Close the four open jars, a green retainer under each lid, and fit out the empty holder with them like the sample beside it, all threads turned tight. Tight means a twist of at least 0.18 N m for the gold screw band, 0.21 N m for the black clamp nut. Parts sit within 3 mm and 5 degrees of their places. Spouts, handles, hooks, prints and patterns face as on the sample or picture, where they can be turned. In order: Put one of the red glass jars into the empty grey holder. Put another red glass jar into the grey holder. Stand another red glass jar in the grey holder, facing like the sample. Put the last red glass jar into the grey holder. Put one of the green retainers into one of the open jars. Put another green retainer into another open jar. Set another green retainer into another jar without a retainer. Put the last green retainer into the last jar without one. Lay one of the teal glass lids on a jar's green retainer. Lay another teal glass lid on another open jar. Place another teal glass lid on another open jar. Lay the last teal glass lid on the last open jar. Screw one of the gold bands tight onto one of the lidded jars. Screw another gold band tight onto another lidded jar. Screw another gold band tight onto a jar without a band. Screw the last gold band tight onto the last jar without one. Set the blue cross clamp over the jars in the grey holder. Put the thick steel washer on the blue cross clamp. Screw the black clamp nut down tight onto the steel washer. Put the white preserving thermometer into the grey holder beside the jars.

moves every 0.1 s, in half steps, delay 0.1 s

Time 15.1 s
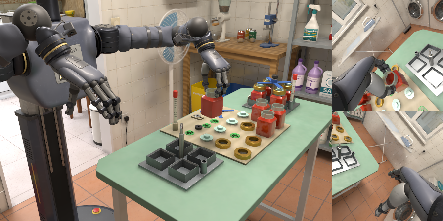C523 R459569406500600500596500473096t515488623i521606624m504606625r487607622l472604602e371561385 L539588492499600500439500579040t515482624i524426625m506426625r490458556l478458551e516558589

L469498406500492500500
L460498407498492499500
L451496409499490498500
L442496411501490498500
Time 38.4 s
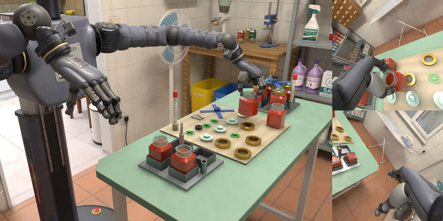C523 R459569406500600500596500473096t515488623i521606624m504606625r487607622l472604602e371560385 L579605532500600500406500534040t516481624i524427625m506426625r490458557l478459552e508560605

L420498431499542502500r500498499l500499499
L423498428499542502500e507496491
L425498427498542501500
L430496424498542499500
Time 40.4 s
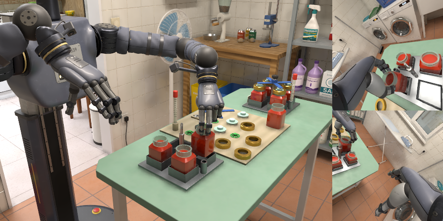C523 R459569406500600500596500473096t515488623i521606624m504606625r487607622l472604602e371561385 L528607464500600500497500600040t516481624i524427625m506426626r490457556l478458551e521567567

L498500501
L497504503500502500500
L498510506500504500500
L499516504
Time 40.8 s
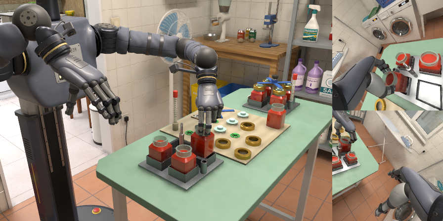C523 R459569406500600500596500473096t515488623i521606624m504606625r487607622l472604602e371561385 L528608464500600500498500600040t516481624i524427625m506426626r490457556l478458551e521567567

L500520500
L498522499
L498520499
L499518502
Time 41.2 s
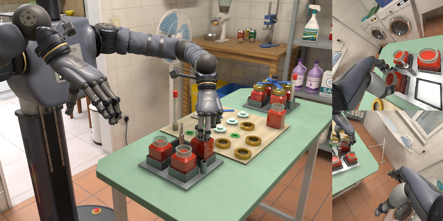C523 R459569406500600500596500473096t515488623i521606624m504606625r487607622l472604602e371561385 L528613464500600500499500600040t516481624i524427625m506426626r490457556l478458551e520569567

L499514502
L500508500
L500502500
hold
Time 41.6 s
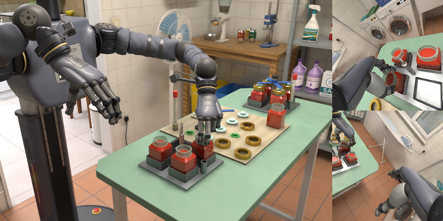C523 R459569406500600500596500473096t515488623i521606624m504606625r487607622l472604602e371561385 L528616464500600500499500600040t516481624i524427625m506426626r490457556l478458551e520571567

L500500500t500489498i499505499m500506498
L500498500t500501500i500501500m500501500
Lt500501500i500498500m500499500
Lt500502500i500497500m500497500
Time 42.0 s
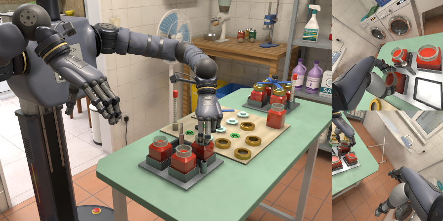C523 R459569406500600500596499473096t515488623i521606624m504606625r487607622l472604602e371561385 L528616464500600500499500600042t515483624i524426625m506425626r490457556l478458551e520571567

L499498502t500503500i500496500m500496500
Lt500506500i500493500m500493500r500501502l500501501
Lr500504504l501503503
Lr500501505l500502504
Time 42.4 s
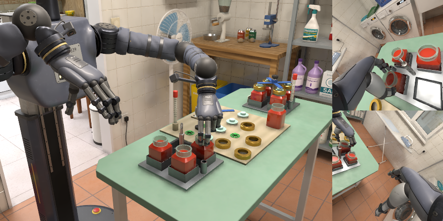C523 R459569406500600500596499473096t515488623i521606624m504606625r487607622l472604602e371561385 L528616464500600500499500600053t515487624i524420625m506419626r490457557l478458551e520571567

Lr500501503l501501506
Lr500499505l501501505
hold
Ll500500502
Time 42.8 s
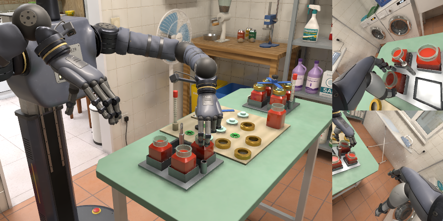C523 R459569406500600500596499473096t515488623i521606624m504606625r487607622l472604602e371561385 L528616464500600500499500600057t515490624i524418625m506417626r490459563l479461558e520571567

Lr500500502
Ll500500501
Lr500501501
L500492500r500501501
L500484500e501486502
L500470500
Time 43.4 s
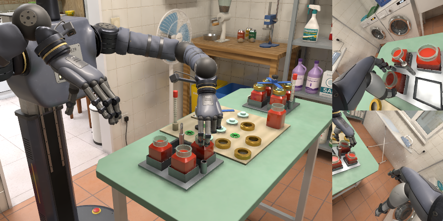C523 R459569406500600500596499473096t515488623i521606624m504606625r487607622l472604602e371561385 L528615464500600500499500600057t515490624i524418625m506417626r490459565l479461559e520571567

L499464502t500501500i500498500m500499499
L505472505500498500500
L514486510500494500500m500499500
L532496526500486500500
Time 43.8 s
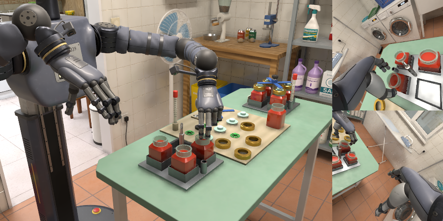C523 R459569406500600500596499473096t515488623i521606624m504606625r487607622l472604602e371560385 L528609465500600500498500600059t515490624i524417625m506416625r490460566l479461559e520567568

L552498544500476500500
L569500557500468500500
L581500567500464500500
L586500570500462500500e491486547
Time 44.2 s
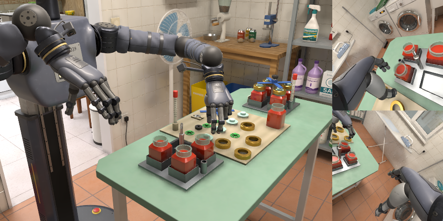C523 R459569406500600500596499473096t515488623i521606624m504606625r487607622l472604602e371560385 L539609473500600500482500598059t515490624i524416625m506416625r490460566l479461559e519566575

L587500568500460500500
L585498568500460500500
L584500570501462498500
L586500570501462498500
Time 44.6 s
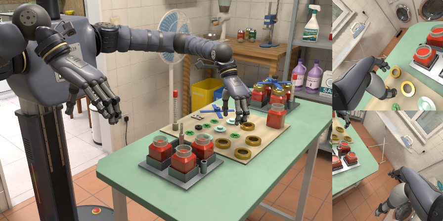C523 R459569406500600500596499473096t515488623i521606624m504606625r487607622l472604602e371560385 L558609488499600500454500589059t515490624i524416625m506416625r490460566l479461559e517564584

L586500570500462500500
L585500568500462500500
L587500568501460498500e498490508
L585500568501460498500
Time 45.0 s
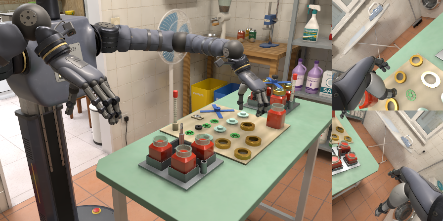C523 R459569406500600500596499473096t515488623i521606624m504606625r487607622l472604602e371560385 L577609504500600500430500572059t515490624i524416625m506416625r490460566l479461559e516564588

L585498568501462498500
L585498568500462500500
L585500568500462500500
L576502561501466498500
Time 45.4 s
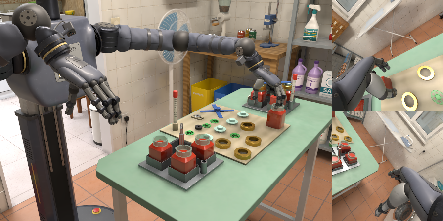C523 R459569406500600500596499473096t515488623i521606624m504606625r487607622l472604602e371560385 L595609519500600500412500548059t515491624i524416625m506416625r490460566l479461559e517563587

L563504549502472499500
L539508532501480498500
L518514516501490498500
L507510504
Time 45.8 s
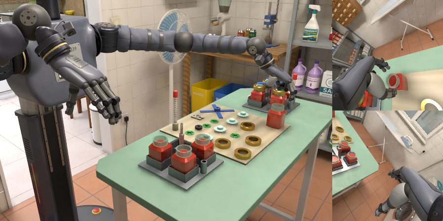C523 R459569406500600500596499473096t515488623i521606624m504606625r487607622l472604602e371560385 L609610530500600500404500528059t515491624i524416625m506416625r490460566l479461559e518563581

L502504501
hold
hold
L498506501
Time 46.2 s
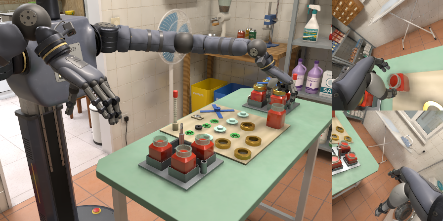C523 R459569406500600500596499473096t515488623i521606624m504606625r487607622l472604602e371560385 L610611530500600500404500527059t515491624i524416625m506416625r490460566l479461559e519564580

L496514501
L498518501
L500518500
L500518500
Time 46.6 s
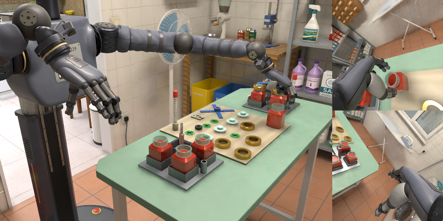C523 R459569406500600500596499473096t515488623i521606624m504606625r487607622l472604602e371560385 L610615531500600500404500527059t515491624i524416625m506416625r490460566l479461559e518565581

L498514499t500495500i499505500m500504500
L500508500m500505500e500496500
Lt499495500i500505500m500505500
Lt499496500i500505500m500505500
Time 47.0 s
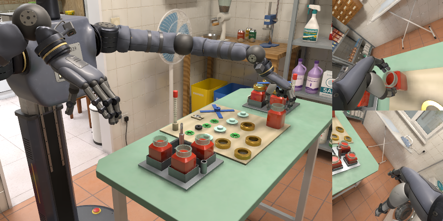C523 R459569406500600500596499473096t515488623i521606624m504606625r487607622l472604602e371560385 L610617531500600500404500527051t516487624i523420625m506420625r490460566l479461559e518565581

Lt500496500i500505500m500505500
Lt500496500i500505500m500505500
Lt500501500i500505500m500505500
Li500499500m500505500
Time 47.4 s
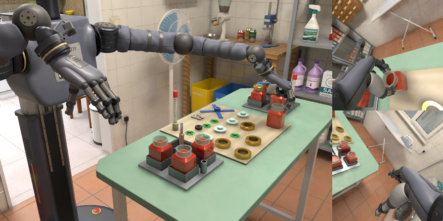C523 R459569406500600500596500473096t515488623i521606624m504606625r487607622l472604602e371560385 L610617531500600500404500527043t515484624i524425625m506425626r490460566l479461559e518565581

Lt501495499i500502499m500502499
Lt501485498i499505499m500504498r500500498l500499498
L498500499t502478496i499510498m500509496r500500497l501500497
Lt501478496m500511497l501499497
Li499511498m500512497r500500497l501499497
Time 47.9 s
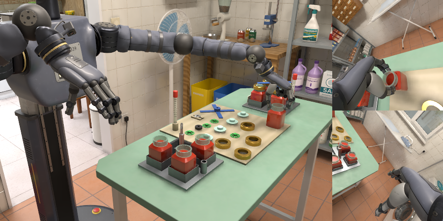C523 R459569406500600500596499473096t515488623i521606624m504606625r487607622l472604602e371560385 L609617531500600500404500527040t515482624i524426625m506427625r490460564l479461557e518565581

Lr500500497
L499498498t502479496l500500498
Lr500500497l500500498
hold
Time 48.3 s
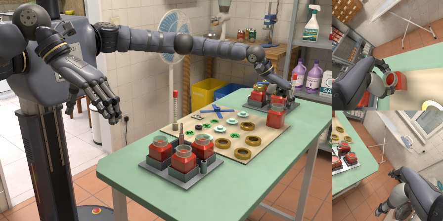C523 R459569406500600500596499473096t515488623i521606624m504606625r487607622l472604602e371560385 L609617531500600500404500527040t514482624i524427625m506427625r490460561l479460555e518565581

Lr500499497l500499498
hold
L500496500
L500490500r499499499l500499499
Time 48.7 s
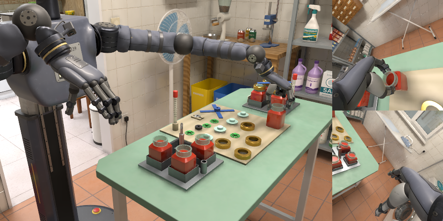C523 R459569406500600500596500473096t515488623i521606624m504606625r487607622l472604602e371560385 L609617530500600500404500527040t514482624i524427625m506427625r490459557l479459552e518565581

L498472499
L494450500
L478444498t502478495r500499499
L454450493
